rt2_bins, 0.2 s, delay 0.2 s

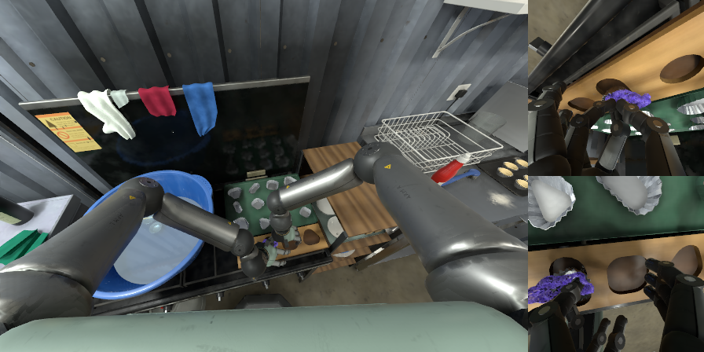R 404 -103 737, 3 -15 -99, 18 -97 15, 89, tips 0 -56 144, 23 50 147, 0 50 147, -23 50 147. L 371 -34 751, 44 -24 -86, 49 87 1, 0, tips 0 9 145, 23 -77 145, 0 -6 148, -23 -77 145. Base. Head -2 50. Camera 131 -5 1517, 64 -2 -77, -3 -100 0

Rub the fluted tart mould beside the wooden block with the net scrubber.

0 127 132 128 128 128 128 80 128 128 128 128 128 128 128 128 128 128 128 128 128 132 128 128 128 128 255 128 128 128 128 128 128 128 128 128 128 128 128 128 128 128 128 128
